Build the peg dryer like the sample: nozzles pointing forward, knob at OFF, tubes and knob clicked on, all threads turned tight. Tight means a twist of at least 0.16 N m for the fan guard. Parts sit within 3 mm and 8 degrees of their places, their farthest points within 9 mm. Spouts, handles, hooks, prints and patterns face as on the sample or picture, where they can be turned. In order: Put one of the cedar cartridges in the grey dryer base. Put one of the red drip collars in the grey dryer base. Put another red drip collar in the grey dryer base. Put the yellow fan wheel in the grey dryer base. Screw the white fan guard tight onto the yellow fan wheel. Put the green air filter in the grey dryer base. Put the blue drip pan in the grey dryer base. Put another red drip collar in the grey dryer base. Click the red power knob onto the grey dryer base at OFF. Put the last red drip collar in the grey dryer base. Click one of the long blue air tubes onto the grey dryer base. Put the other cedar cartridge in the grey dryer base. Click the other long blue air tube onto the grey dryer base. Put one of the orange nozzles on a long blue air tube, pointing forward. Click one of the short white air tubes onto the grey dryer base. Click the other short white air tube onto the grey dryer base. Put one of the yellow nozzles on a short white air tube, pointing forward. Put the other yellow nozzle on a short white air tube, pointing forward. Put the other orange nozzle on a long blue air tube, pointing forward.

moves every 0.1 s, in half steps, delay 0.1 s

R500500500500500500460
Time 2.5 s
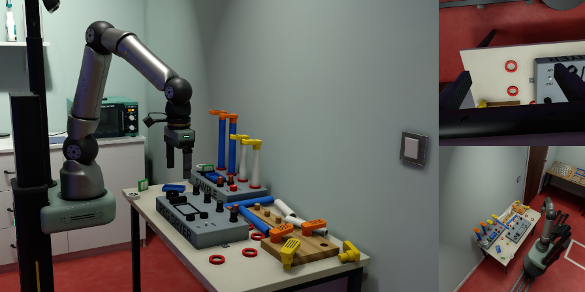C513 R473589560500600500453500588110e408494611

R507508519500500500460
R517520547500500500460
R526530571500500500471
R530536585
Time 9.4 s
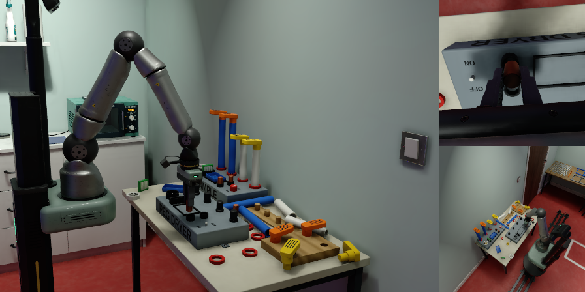C513 R477635618500600500453499588021e427501625

R503520499
R500520500
R500524500
R500516500
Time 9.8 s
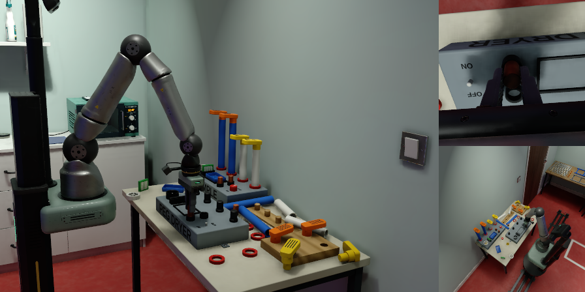C513 R478641617500600501453499588021e432504625

hold
hold
hold
R500500500500500500512
hold
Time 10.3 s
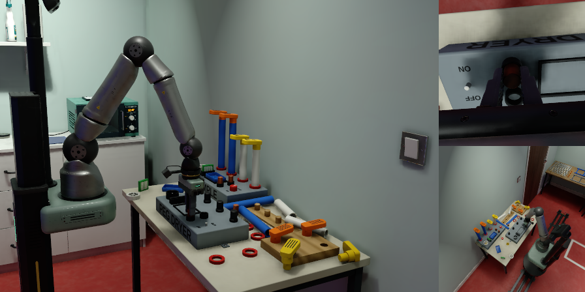C513 R478643617500600501453499588021e434505625

hold
hold
R503482499
R505450497
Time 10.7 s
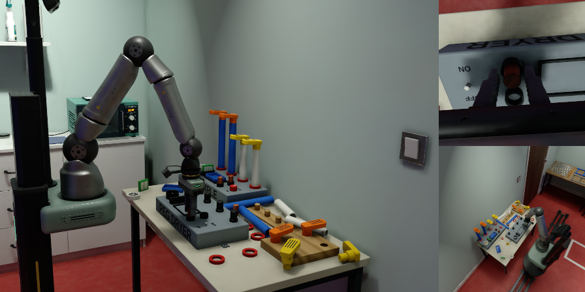C513 R478643617500600501453499588033e434505625

R522440484
R554456462
R578480445499500502537
R584498440
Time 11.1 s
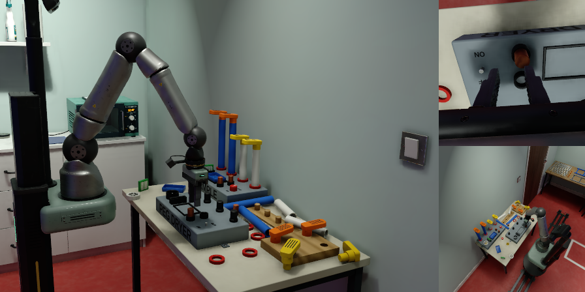C513 R484632613500600501453499588033e429502623

R584508440
R586512441501500498500e560542481
R585516443
R583520442
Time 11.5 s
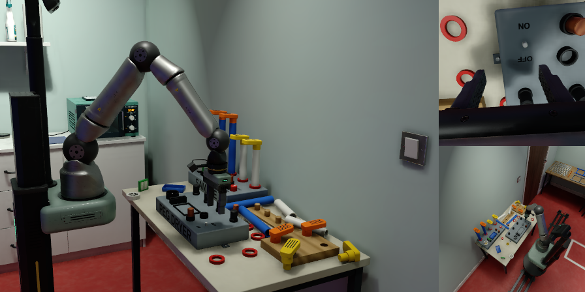C513 R502633600499600501453499588070e442510619

R581528444
R576540446
R564556455
R545568470
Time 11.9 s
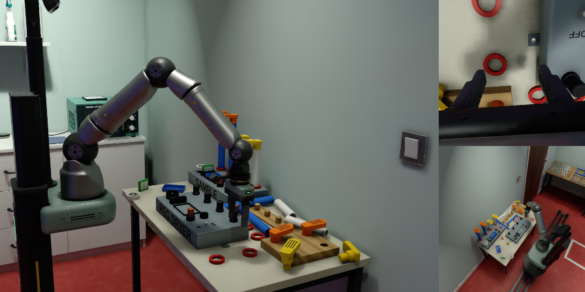C513 R520639588499600501453499588070e455523613

R526558485
R510528495
hold
hold
